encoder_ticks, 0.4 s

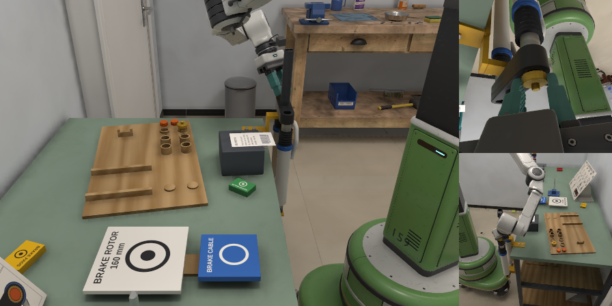R joints 65 62 98 57 -97 -92 -48, 190 -420 114, -16 56 -81, -96 -27 0, 30. Torso joints 596. Base. Camera 840 590 558, -36 -79 -49, -91 42 0
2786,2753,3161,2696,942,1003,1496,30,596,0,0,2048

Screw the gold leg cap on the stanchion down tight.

2954,2836,3262,2656,1028,924,1907,20,596,0,0,2048
